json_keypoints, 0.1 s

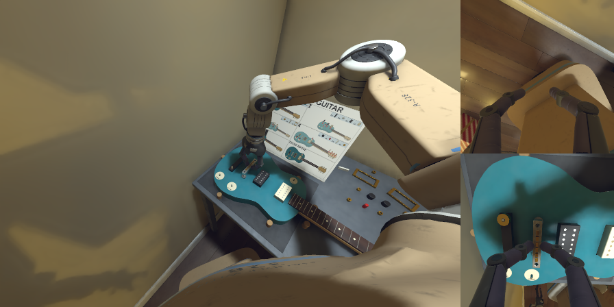R 420 -232 845, 0 0 -100, -87 -49 0, 9, tips 0 -13 146, 0 12 146. L 50 331 430, 0 0 -100, 84 -54 0, 40, tips 0 28 146, 0 -28 147. Base. Head -20 49. Camera 96 -26 1344, 62 -23 -75, -34 -94 0
{"right": {"points": [419.4, -232.0, 965.2, 432.3, -224.7, 845.3, 407.4, -238.9, 845.1], "thumb": [0.0, -13.4, 145.9], "index": [0.0, 11.9, 145.8]}, "left": {"points": [50.2, 331.2, 550.1, 75.5, 314.8, 430.2, 25.2, 347.1, 430.1], "thumb": [0.0, 28.4, 146.0], "index": [0.0, -27.9, 146.5]}, "base": [0.0, 0.0, 0.000], "head": [-0.351, 0.849]}

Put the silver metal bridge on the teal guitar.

{"right": {"points": [418.1, -233.0, 961.8, 427.6, -226.8, 841.9, 410.2, -236.6, 841.7], "thumb": [0.0, -2.8, 141.8], "index": [0.0, -2.8, 139.4]}, "left": {"points": [50.3, 331.0, 550.2, 75.6, 314.6, 430.2, 25.2, 347.1, 430.2], "index": [0.0, -28.3, 146.3]}}
